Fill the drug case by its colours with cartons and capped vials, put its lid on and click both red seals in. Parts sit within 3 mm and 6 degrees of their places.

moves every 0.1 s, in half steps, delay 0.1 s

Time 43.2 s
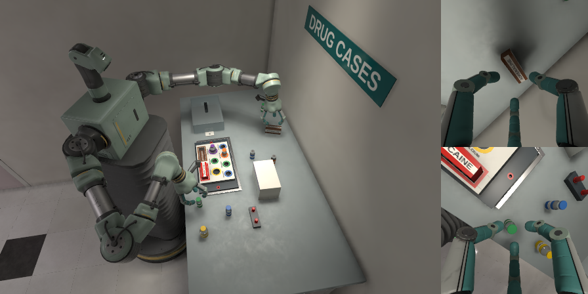C548 R470714377533594503535491407042t500470647i525515647m475514647e422673313 L565712487518598504521492597058t500537647i532482647m468482647e489657511

L499506502
hold
hold
hold
hold
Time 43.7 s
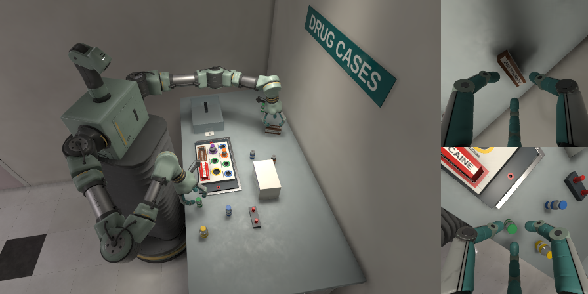C548 R470714377533594503535491407042t500470647i525515647m475514647e422673313 L566714488519598505520491598058t500537647i532482647m468482647e489659511

hold
R497498498 L494496499
L492496498
L492496498
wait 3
R497514501
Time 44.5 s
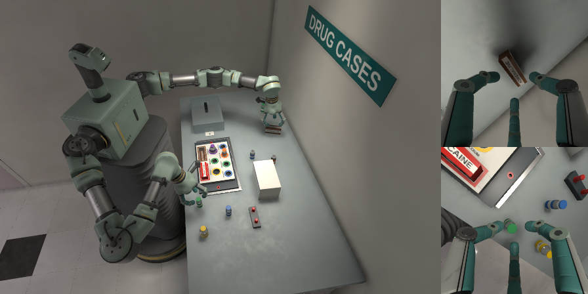C548 R470714377533594503535491407042t500470647i525515647m475514647e422673313 L566714487519598505520491598058t500537647i532482647m468482647e489659511

R497530501
R497548501
R498556499
R498552499
R498542499
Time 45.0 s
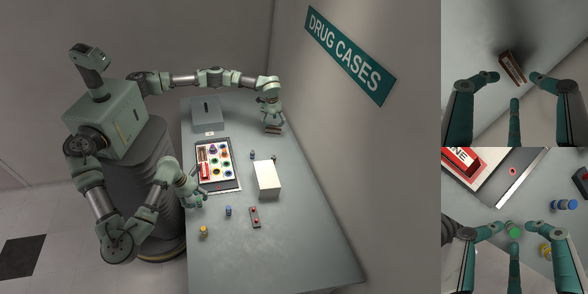C548 R470721377533594503535491407042t500470647i525515647m475514647e421677313 L566714487519598505520491598058t500537647i532482647m468482647e489659511

R497526501
hold
hold
hold
hold
Rt500505500i495497500m505498500
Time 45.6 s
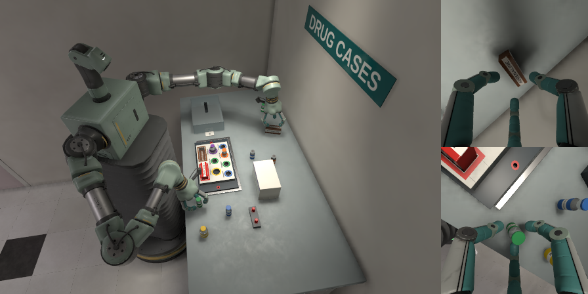C548 R470726377533594503535491407042t500470647i525515647m475514647e419680314 L566714487519598505520491598058t500537647i532482647m468482647e489659511

R500500500
Rt500505500i495497500m505497500
Rt500505500i495497500m505497500
R497498501t500505500i495497500m505497500
Rt500505500i495497500m505497500
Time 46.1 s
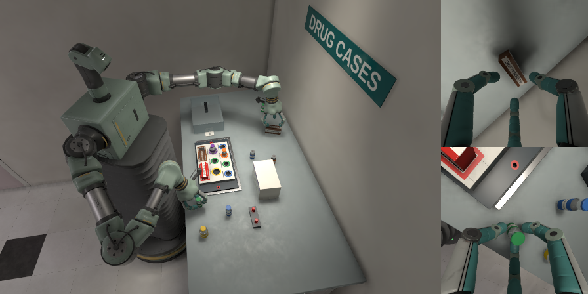C548 R470726377533594503535491407028t500478647i519511647m481511647e419680314 L566714487519598505520491598058t500537647i532482647m468482647e489659511

Rt500505500i495497500m505497500
Rt500505500i497498500m505497500
Rt500503498i494496497m505497497
R499494502t500507496i489493494m510494494
R501478503t500511494i485491491m514491491
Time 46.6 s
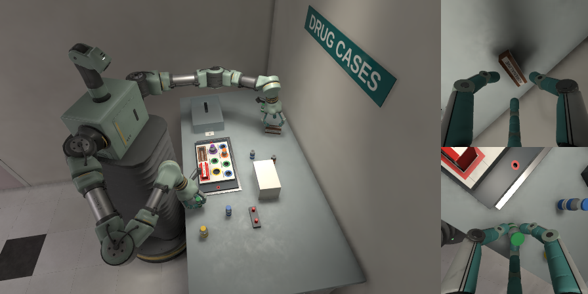C548 R470726377533594503535491407021t500481647i516509647m485509647e419680314 L566714487519598505520491598058t500537647i532482647m468482647e489659511

R504458509501498503500
R517438533500494504500i487493493m513492493
R535430560498490508500e584462550
R552436589497486510500e610452577
R564448607495484513500e621444594
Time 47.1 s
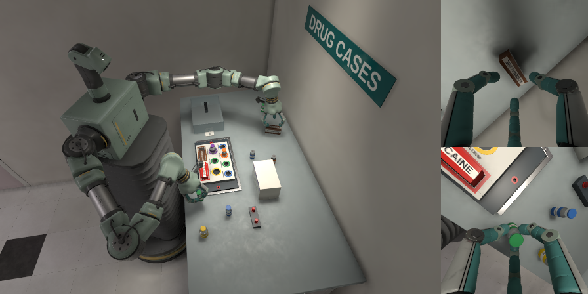C548 R473717382530595504538492408019t500481646i514508646m485509646e425676316 L566714487519598505520491598058t500537647i532482647m468482647e489659511

R571458620496480514500
R573464624496480514500
R575464625496480514500
R575466625496480514500
R575468625496480514500e580464640
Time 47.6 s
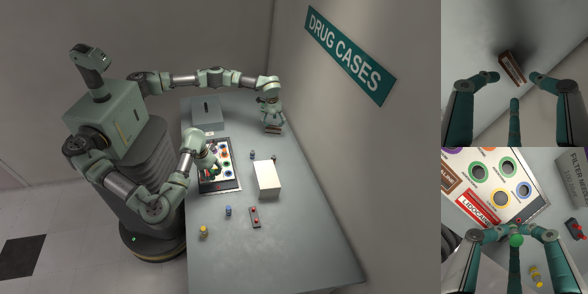C548 R487710405520598504550493413019t500482646i514508646m485509646e447666336 L566714487519598505520491598058t500537647i532482647m468482647e489659511

R571476623497480512500
R565502610498482511500
R553530591499484509500
R535550560
R517552533501494503500
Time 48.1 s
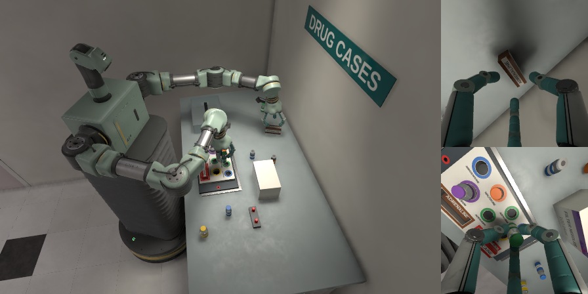C548 R500710426511599504560496420019t500482646i514508646m485509646e459661361 L566714487519598505520492598058t500537647i532482647m468482647e489659511

R506536513
hold
hold
hold
hold
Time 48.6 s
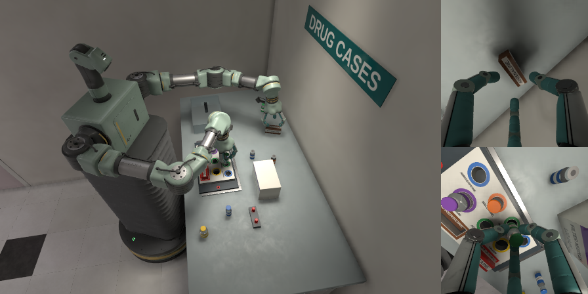C548 R502716429510599504561497421019t500482646i514508646m485509646e460665366 L566714487519598505520491598058t500537647i532482647m468482647e489659511

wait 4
R498496496m513491492
hold
hold
R497500498 L497512498t500502500i501499500m498499500
R497504498501500498500 L497528498
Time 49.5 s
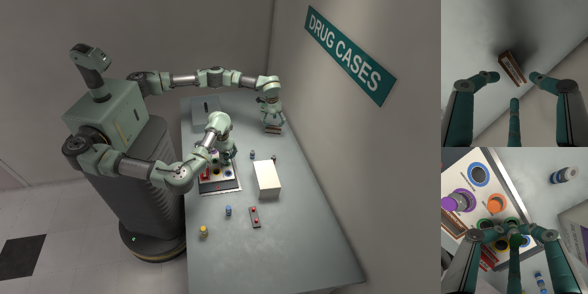C548 R502716429510599505561497421019t500481646i514508646m485508646e460665366 L566714487519598505520492598058t500537647i532482647m468482647e489659511

R497508498 L497546498
R498508499 L495554497
R498508499 L497550498
R498506499 L495540497
R498506499501500498500 L497524498
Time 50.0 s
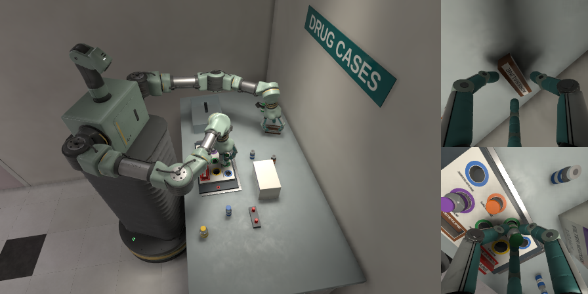C548 R502718429511599505561497421019t500481646i514508646m485508646e460666365 L566723487519598505520491598061t500539647i533481647m466481647e489664510

R498506499502500497500
R497508498503500490500
R493510496505500487500
R491514495507500483500
R489514496507500483500
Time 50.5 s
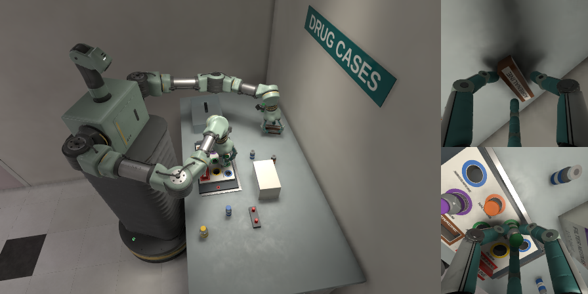C548 R502720429515599507561496421019t500481646i514508646m485508646e459668364 L566726487519598505520492598061t500539647i533481647m466481647e488666509

R490516497506500485500i488494494m512491493
R490516497504500489500e491516483
Re496504491
hold
hold
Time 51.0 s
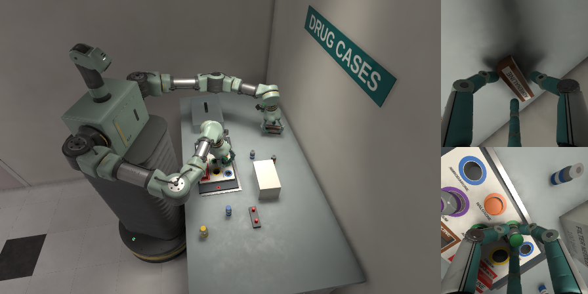C548 R501723429523597510561493421019t500481646i514508646m485508646e457672359 L566726487519598505520492598061t500539647i533481647m466481647e488666509

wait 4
L494494499
hold
hold
Ri489493494
hold
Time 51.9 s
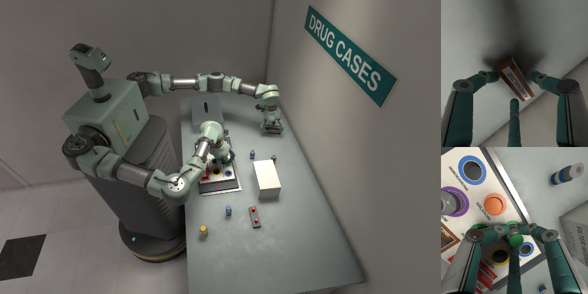C548 R501723429524597510561493421019t500481646i514508646m485508646e457672359 L566726487519598505520492598061t500539647i533481647m466481647e488666510

hold
Rt500506498i494496498m507495497 Lt500491500i493504500m507504500
R498496499t500501500i499500500m500500501 L497498498t500487500i490506500m511506500
Rt500499500i501501500m499501500 Lt500487500i489506500m511506500
Rt500497499i502501499m498501499 Lt500497499i497502499m503502499
Rt500496499i503502499m497501499 Lt500494497i493504497m506504497
